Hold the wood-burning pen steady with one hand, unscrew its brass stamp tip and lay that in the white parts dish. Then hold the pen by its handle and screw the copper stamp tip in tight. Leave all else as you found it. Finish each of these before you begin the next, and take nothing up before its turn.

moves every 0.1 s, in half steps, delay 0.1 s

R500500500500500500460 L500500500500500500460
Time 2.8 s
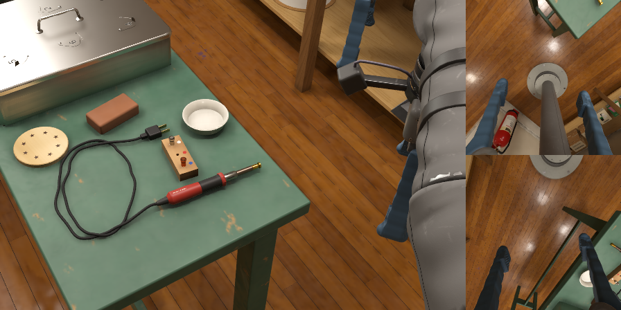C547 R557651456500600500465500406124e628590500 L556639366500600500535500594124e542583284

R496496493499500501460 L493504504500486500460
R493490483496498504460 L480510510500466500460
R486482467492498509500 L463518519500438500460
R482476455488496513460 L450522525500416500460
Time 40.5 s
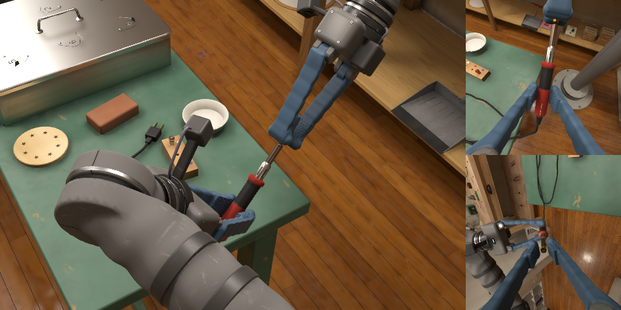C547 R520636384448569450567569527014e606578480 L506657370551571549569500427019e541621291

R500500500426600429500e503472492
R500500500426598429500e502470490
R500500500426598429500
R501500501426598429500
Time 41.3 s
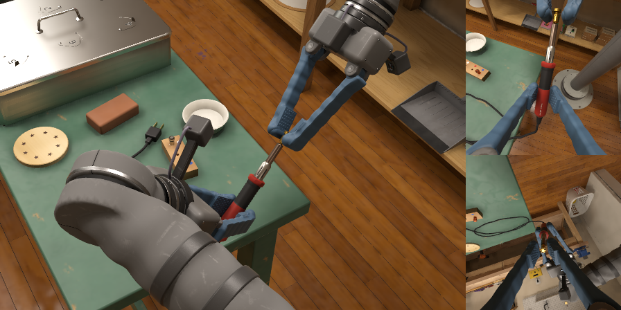C547 R520636384448570451537466413014e607567476 L506657370551571549569500427019e541621291

R500500500425598430500e506456476
R500500500426598429500e506456473
R500500500426600429500e505452469
R500500500426600429500e505448463
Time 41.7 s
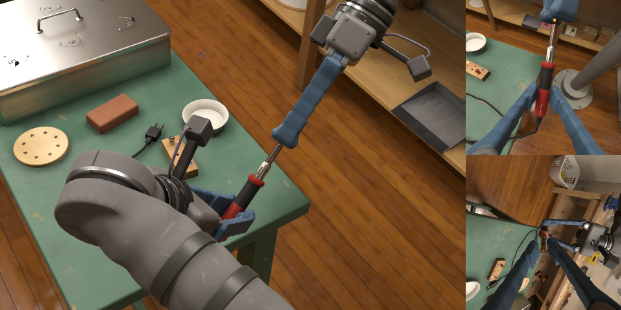C547 R520636384448570450463429440014e608559472 L506657370551571549569500427019e541621291

R500500500426598429500e507446459
R500500500428598430500e507448457
R500498500432594435485e505454458
R500500500453564453500e505468469
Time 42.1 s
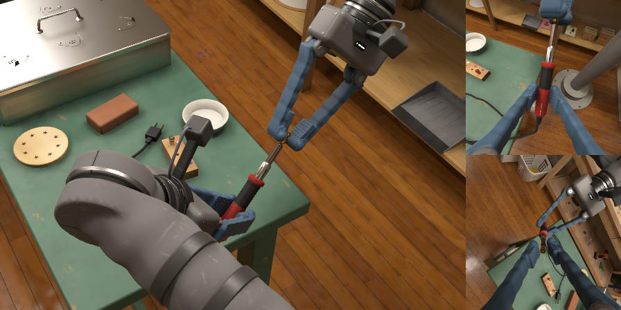C547 R520636384448569450417445510014e609550464 L506657370551571549569500427019e541621291

R501500501477532477500e502484485
Re500494494
R500500500
hold
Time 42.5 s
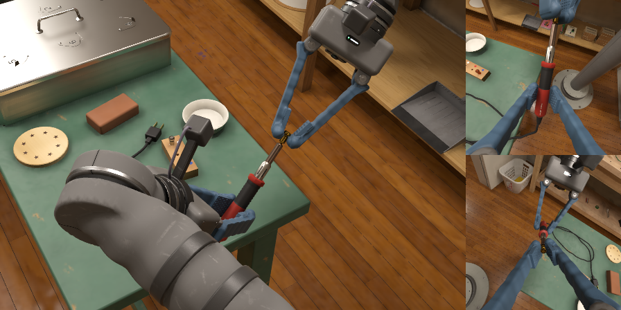C547 R520636384448570451415462536006e609548462 L506657370551571549569500427019e541621291

hold
hold
hold
R500500500524466524500
R500500500551430548500
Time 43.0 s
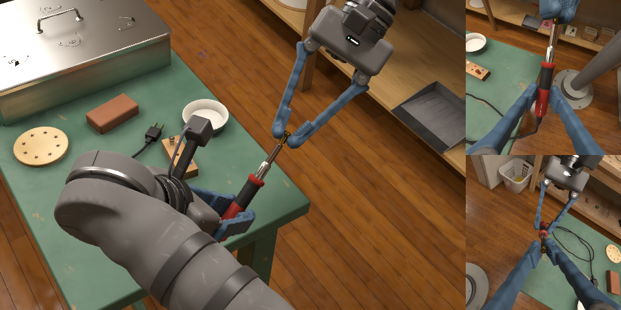C547 R520636384448570451415457530006e609549463 L506657370551570549569500427019e541621291

R501500501568408565500e496546544
R500498500572402570500e494552545
R500498500572402570500e495556542
R500500500572400570500e493558541
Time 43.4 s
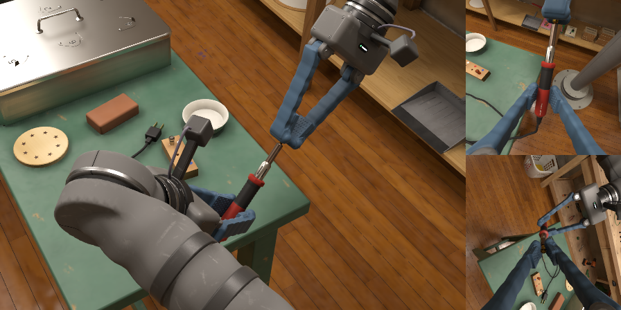C547 R520636384448570451437430466006e608555468 L506657370552570549569500427019e541621291

R500500500574400571500
R501500501574400571500
R501500501575402570500
R500500500575402570500
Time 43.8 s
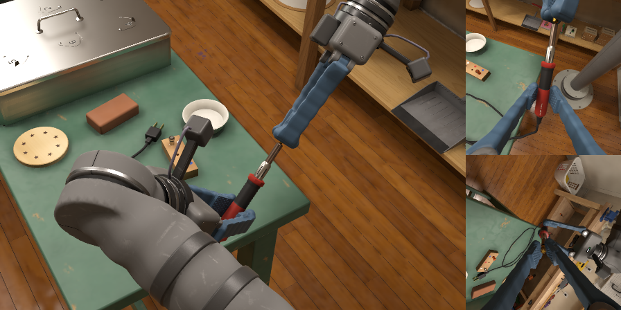C547 R520636384448569451506445417006e607564475 L506657370552570549569500427019e541621291

R500500500575400570500
R500500500574400568500
R500500500572400570500e498528513
R500500500574402571500
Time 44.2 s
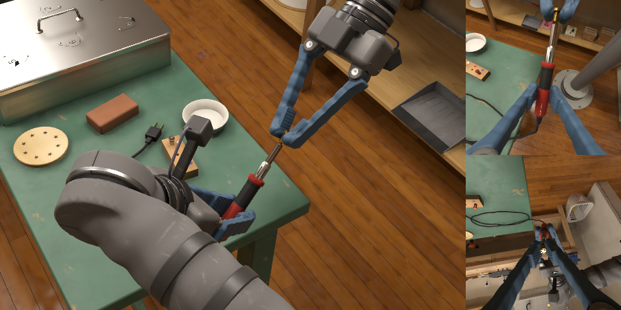C547 R520636384448570451570502429006e606572478 L506657370551570549569500427019e541621291

R501498499574402571500
R501498499574402571500
R500500500575400570500
R500500500575400570500
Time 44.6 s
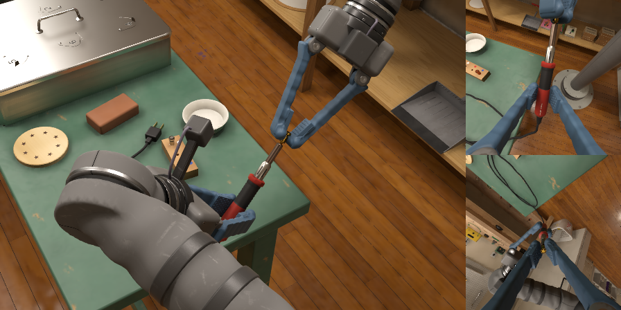C547 R520636384447569451578562504006e606577480 L506657370552570549568500427019e541621291

R501500501575400570500e500520506
R501500501574400571500e500516506
R501500499574400571500
R501500499574402571500
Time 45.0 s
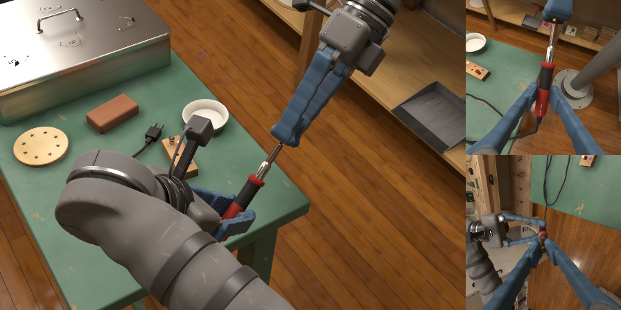C547 R520636384448569450532570564006e606580481 L506657370551571549569500427019e541621291

R501500499575402570500
R501500501575400570500
R500500500575400570500
R500500500570406567510
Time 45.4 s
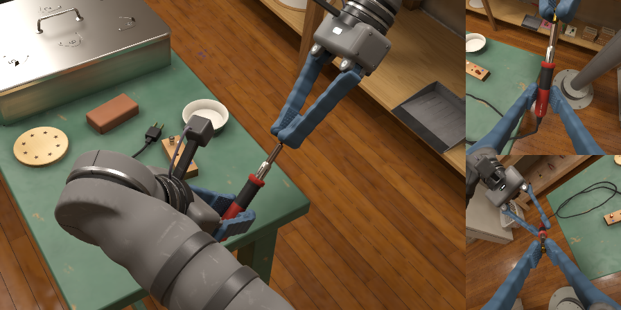C547 R520636384448569451459530586006e605584482 L506657370551571549569500427019e541621291

R500500500548436545508
R500500500524468521500
hold
hold
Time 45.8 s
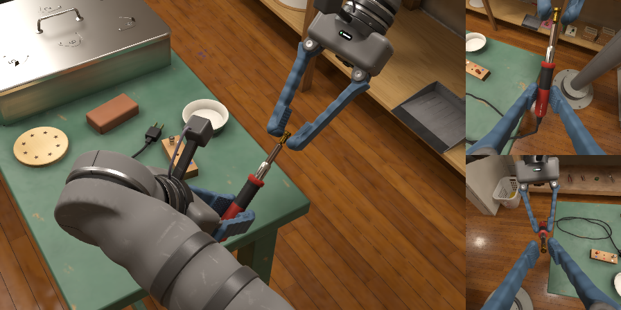C547 R520636384448570451427494568016e605587482 L506657370551571549569500427019e541621291

hold
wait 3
R500500500473534476500e503488500
R500500500448570453500
R501498501432594435500
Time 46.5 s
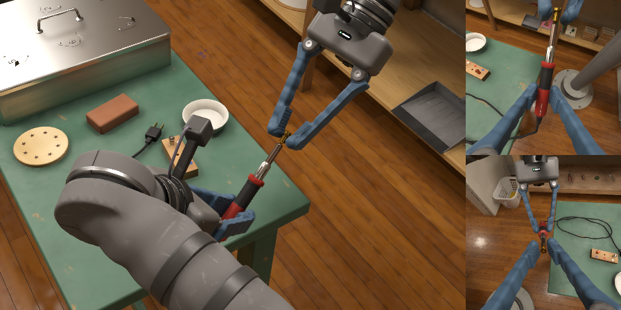C547 R520636384448570450430499572014e605586482 L506657370551571549569500427019e541621291

R501500501428598430500
R500500500425598430500
R500500500425598430500e502480496
R500500500425600430500
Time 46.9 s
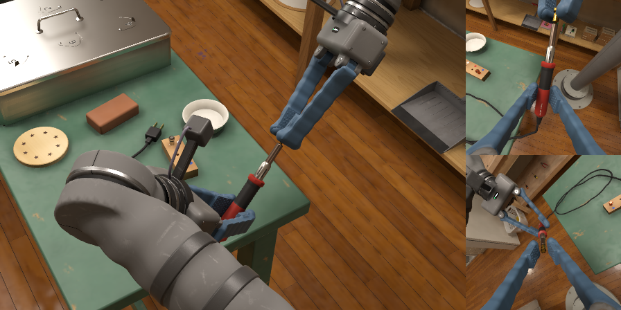C547 R520636384448569451491553584014e606583482 L506657370551571549569500427019e541621291

R501500499426600429500
R501500499426598429500
R500498500426598429500e502476493
R500498500426600429500e503472492
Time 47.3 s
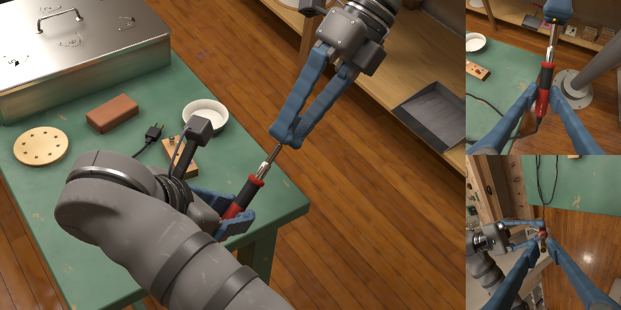C547 R520636384448569451561571536014e606579481 L506657370551571549569500427019e541621291

R500500500426600429500e502472490
R500500500425600430500e503474492
R500502500425598430500e503474492
R500500500425598430500
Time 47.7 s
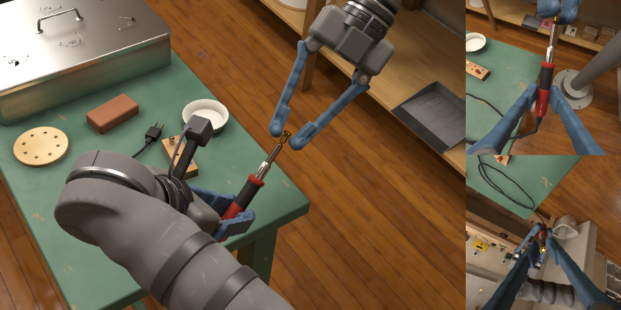C547 R520635384448569451583529452014e607573479 L506657370551571549569500427019e541621291

R500500500426598429500
R500500500426600429500
R500500500426600429500e504464483
R500498500425600430500e505460482
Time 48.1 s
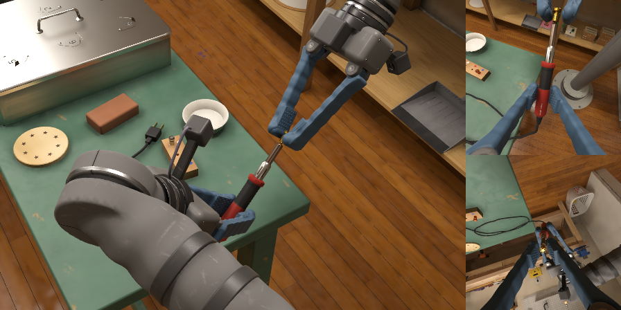C547 R520636384448570451537467413014e607568477 L506657370551571549569500427019e541621291

R500500500425598430500e506458479
R500502500426598429500e506458476
R500500500426598429500e505454472
R500498500426598429500e506450468
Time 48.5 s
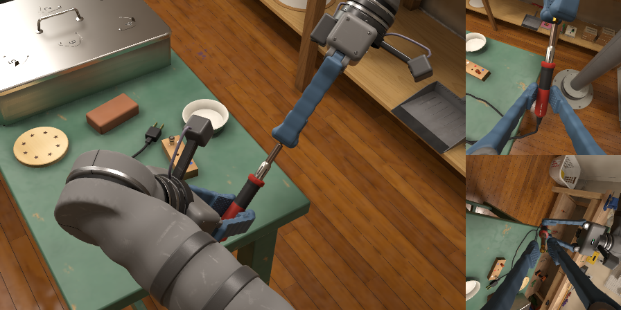C547 R520636384448570451463430439014e608560472 L506657370551571549569500427019e541621291

R500500500425600430500e508446461
R500500500426600429500e507446457
R500500500430594433485e505452458
R500498500452564455500
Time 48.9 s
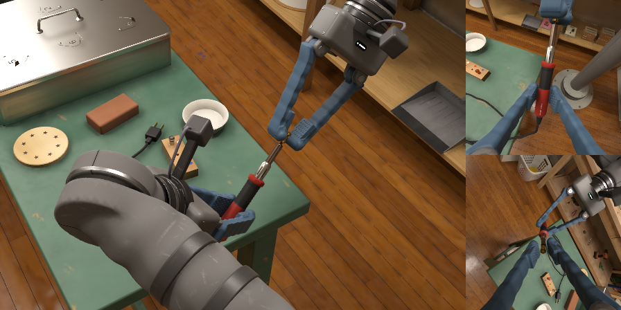C547 R520636384448570450419441501014e609553467 L506657370551571549569500427019e541621291

hold
R501500501495508494500
R500500500
hold
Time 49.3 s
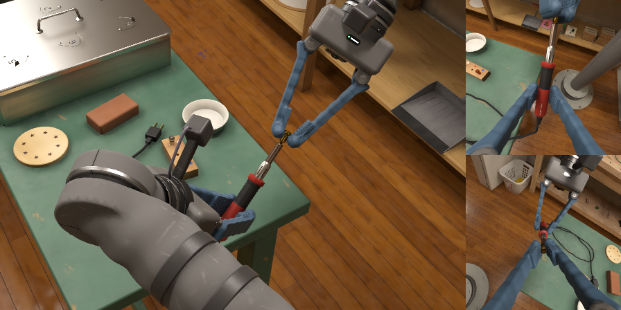C547 R520636384448570450415462536006e609549464 L506657370552570549569500427019e541621291

hold
hold
R500500500527466524500
R500500500551432548500
R501500501568408565500
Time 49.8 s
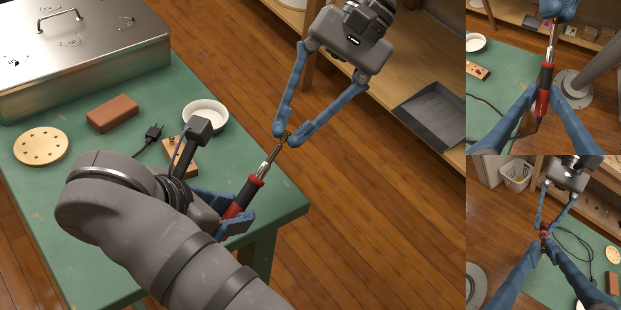C547 R520636384448570451415452522006e609551465 L506657370552570549569500427019e541621291

R501500501572402570500
R500500500574400571500e493558543
R500500500572400570500e494554535
R500500500574400568500
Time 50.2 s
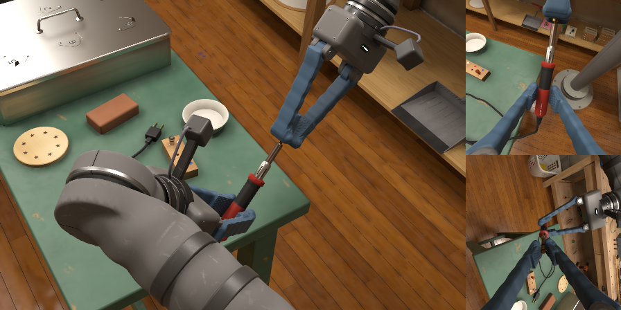C547 R520636384448570451444428458006e608559472 L506657370551570549569500427019e541621291

R500500500574400568500
R500500500574400571500
R500500500574400571500e497536518
R500500500574402571500e498530513
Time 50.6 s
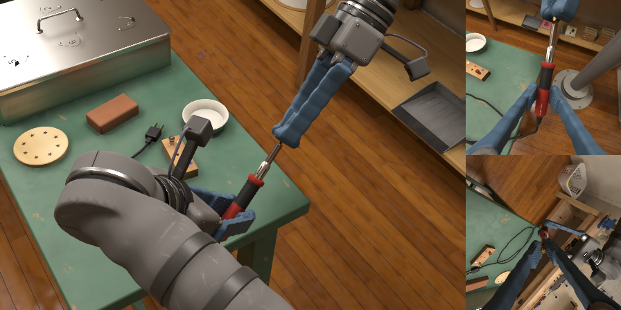C547 R520636384448570450525457413006e607570477 L506657370551570549569500427019e541621291

R500500500574402571500e496526511
R500500500574402571500
R500500500575400570500
R501500499575400570500
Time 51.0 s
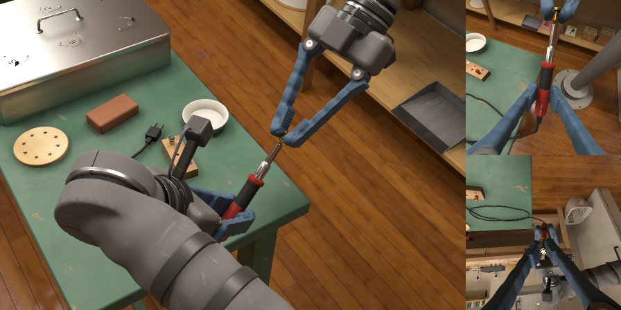C547 R520636384448569451579518441006e606575480 L506657370551570549569500427019e541621291

R501500499575402570500
R500500500574402571500
R500500500574400571500
R500500500575400570500e500516506
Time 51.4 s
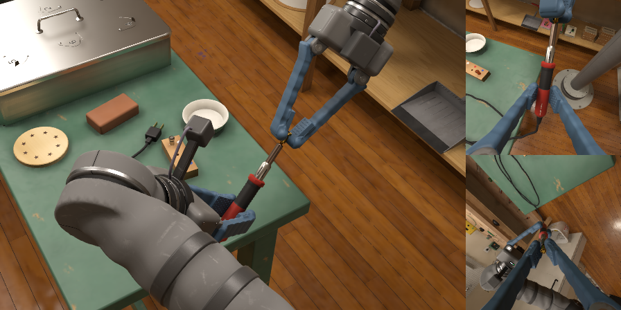C547 R520636384447570451578562504006e606578481 L506657370551571549568501427019e541621291

R501500499575400570500e498514504
R501500499575402570500e498514504
R503500500574402568500e500518506
R501500501572400570500e500520506
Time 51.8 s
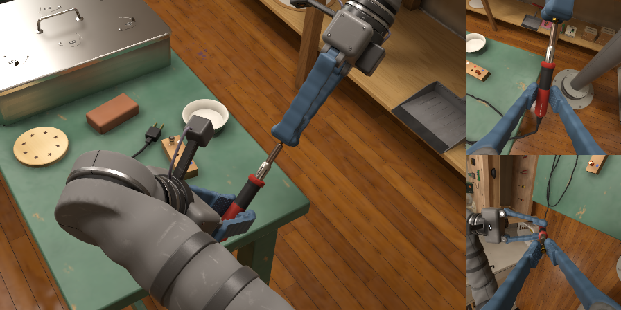C547 R520635384447570451523567570006e606582481 L506657370551571549568501427019e541621291

R500500500575400570500
R500500500574400571500
R501498499570406567510
R501500501548436545508
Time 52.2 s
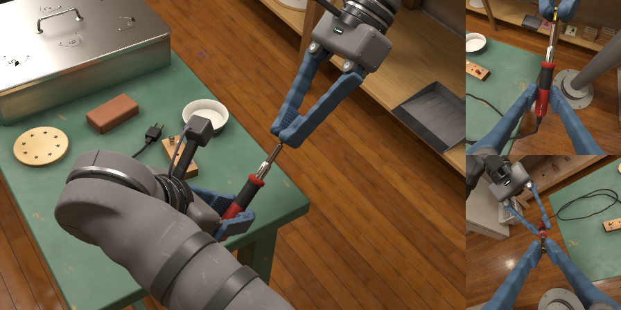C547 R520636384448569450443515581006e605586482 L506657370551571549569500427019e541621291

R500500500523468523500
R500500500
hold
R500498500500500500500
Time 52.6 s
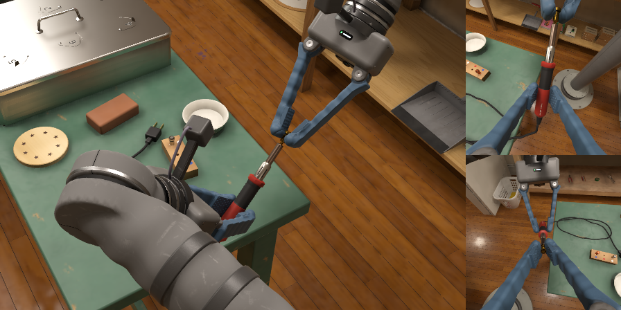C547 R520636384448569450427494568006e605587482 L506657370551571549569500427019e541621291

hold
hold
hold
hold
R500500500475534474500
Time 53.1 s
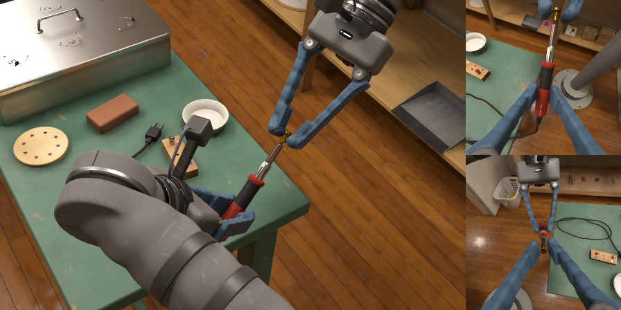C547 R520635384448569450427494568014e605587482 L506657370551571549569500427019e541621291

R500500500448570450500
R500500500430594433500e503478497
R500502500428598430500e502476496
R500500500426598429500e502476496
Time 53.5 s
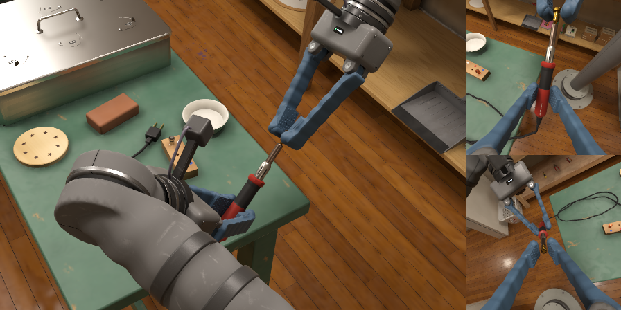C547 R520635384448569450473542587014e605584482 L506657370551571549569500427019e541621291

R500500500426598429500
R500500500425600430500
R500500500426600429500
R501500499426598429500
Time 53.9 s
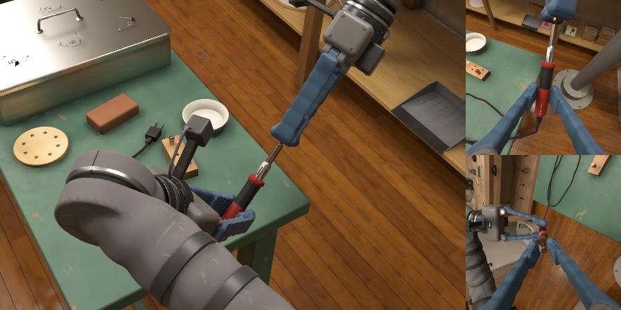C547 R520635384448569450538571559014e606582482 L506657370551571549569500427019e541621291

R501500499426598429500e502474493
R500500500426600429500
R500498500426600429500
R500500500426600429500
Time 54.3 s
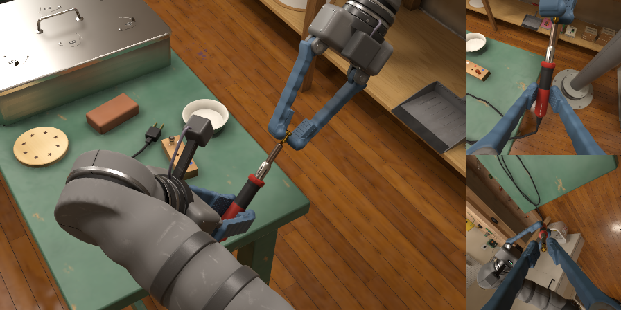C547 R520635384448570450585548478014e606577480 L506657370551571549569500427019e541621291

R501500501426598429500
R500500500426598429500e505470490
R500500500426598429500
R500500500426600429500
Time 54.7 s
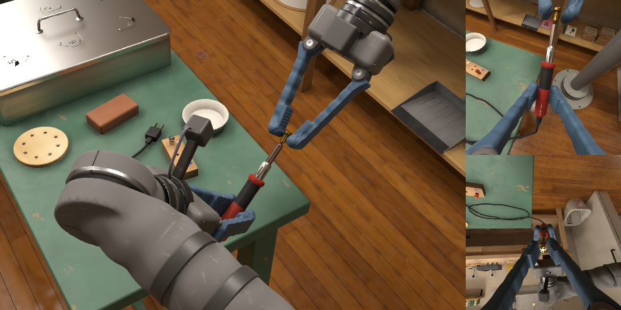C547 R520635384448570450561489421014e607572478 L506657370551571549569500427019e541621291

R500500500426600429500
R500500500426600429500
R500500500426598432500
R500500500426598432500e506458479
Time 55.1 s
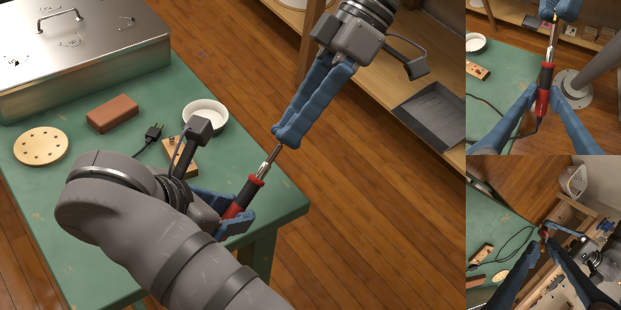C547 R520635384448570450491438422014e607566476 L506657370551571549569500427019e541621291

R501500501426598429500e506452473
R500500500426600429500e506448468
R500498500426600429500e506448465
R501500499426600429500e507446459
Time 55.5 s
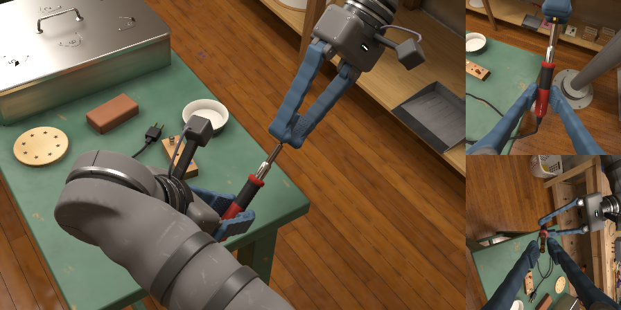C547 R520635384448570450428433482014e608557470 L506657370551571549569500427019e541621291

R500500500430594433485e507450459
R499500501452564455500e505466469
R499500501476532479500e502482485
Re502494496
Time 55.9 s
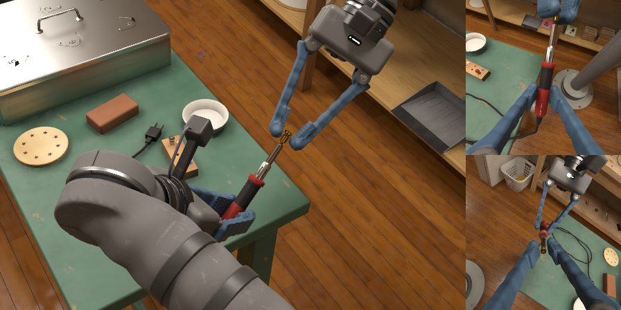C547 R520635384448570450415460534013e609551465 L506657370551571549569500427019e541621291

hold
hold
hold
hold
R501500499527464524500
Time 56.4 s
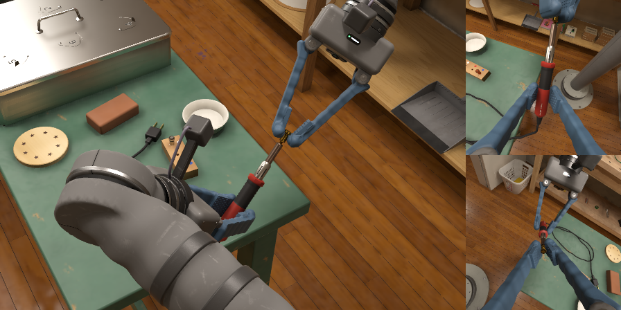C547 R520635384448569450415462536006e609550465 L506657370551571549569500427019e541621291

R501500499552430547500
R500500500570408567500e493552543
R499500501572402570500e495554542
R500500500572400570500e495554537
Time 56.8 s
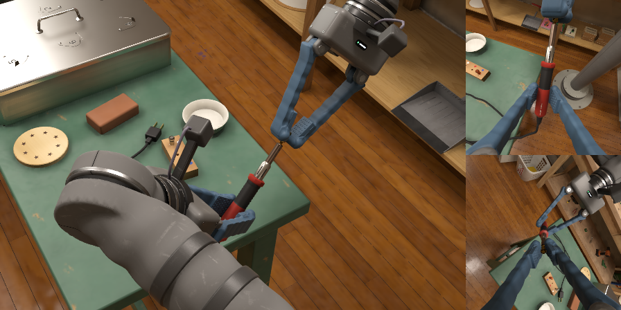C547 R520635384448570451432431476006e608558471 L506657370552570549569500427019e541621291

R500500500574400568500
R500500500572400570500
R500500500574402571500
R500500500574402571500
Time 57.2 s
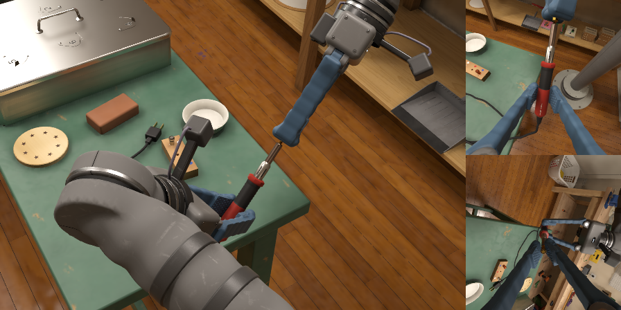C547 R520635384448570450497440420006e607567477 L506657370552570549569500427019e541621291

R500500500575402570500e498528513
R500500500575400570500e496526511
R500500500575400570500e498526510
R500500500574400571500e498528510
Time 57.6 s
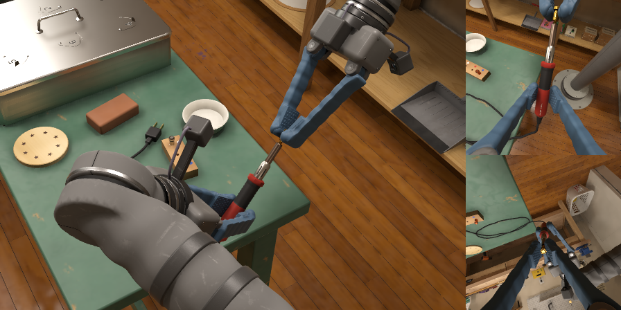C547 R520635384448570451564494424006e607573479 L506657370552570549569500427019e541621291

R501500499574400571500
R501500499574400571500
R501500499575402570500
R500500500575402570500
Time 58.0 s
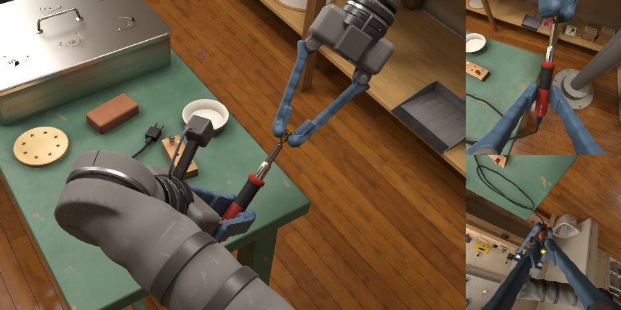C547 R520635384448570451584552485006e606578481 L506657370552571549568501427019e541621291

R500498500574402571500
R500500500574400571500
R501500499574400571500e498516504
R501500499575400570500
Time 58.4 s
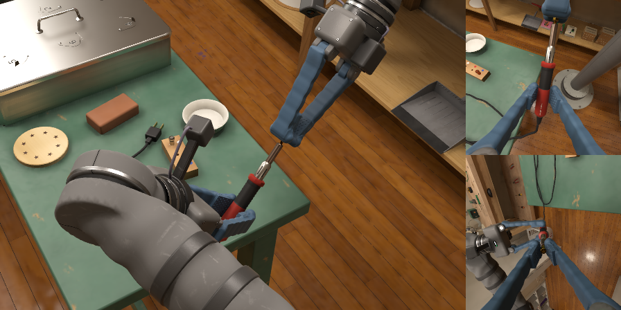C547 R520635384447569450541572557006e606582482 L506657370551571549568500427019e541621291

R503500500575402570500
R503500500575402570500
R501500501574400568500
R500500500575400570500
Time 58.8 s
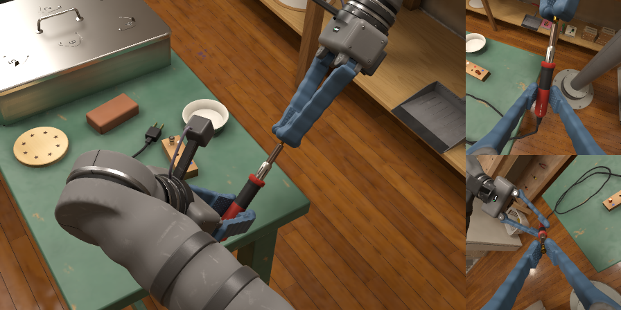C547 R520635384447569451477544587006e606584482 L506657370551571549568501427019e541621291

R500500500570406567510
R500500500548436545508
R500498500523468523500
hold
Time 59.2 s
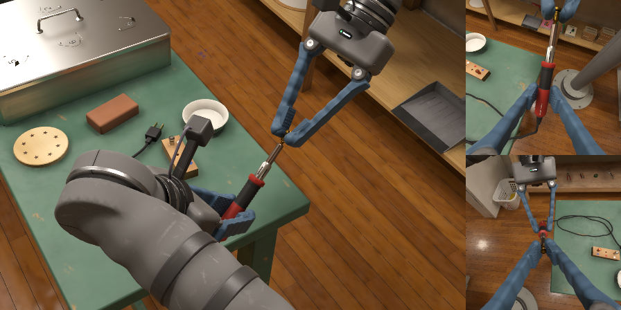C547 R520635384448570451428495569006e605588482 L506657370551571549569500427019e541621291

hold
hold
hold
hold
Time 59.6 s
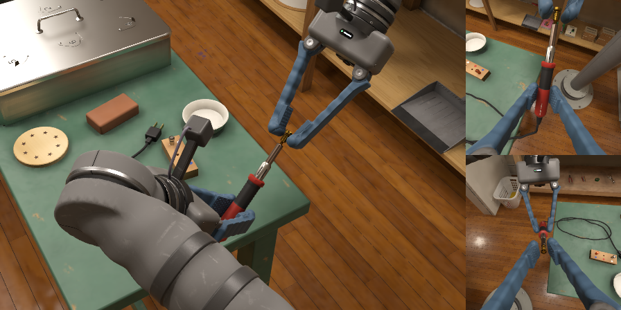C547 R520635384448569450427494568014e605588483 L506657370551571549569500427019e541621291

hold
R500502500475534474500e501486499
R500502500449568452500
R500500500432592435500
R500498500428598430500
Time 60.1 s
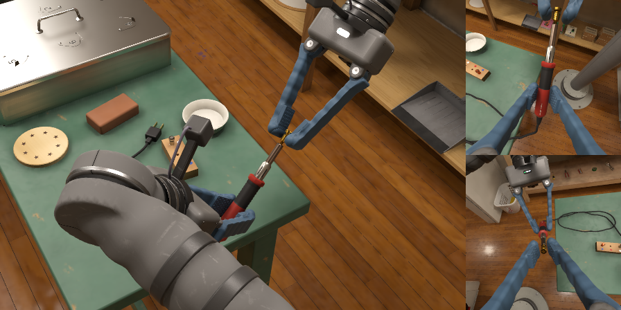C547 R520635384448569450441513580014e605586482 L506657370551571549569500427019e541621291

R500498500426600429500
R500500500426600429500e502476496
R500500500426600429500e503474495
R501500499425600430500e503476495
